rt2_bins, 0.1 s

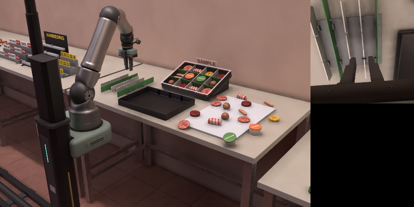R 529 213 134, 0 0 -100, 7 -100 0, 24. Base. Camera -832 -1302 762, 66 64 -39, 68 -73 -3

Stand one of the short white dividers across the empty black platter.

0 129 128 121 128 128 128 198 128 128 128
